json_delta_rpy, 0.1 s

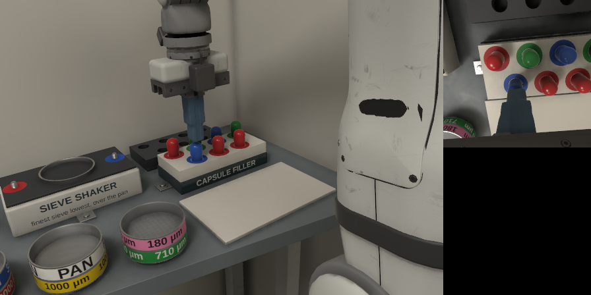R 452 -41 89, 0 0 -100, 3 -100 0, 0. Camera -38 210 305, 78 -47 -41, -54 -84 -5

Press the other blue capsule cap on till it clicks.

{"arm": {"position": {"x": 0.0, "y": -0.2, "z": -4.6}}}
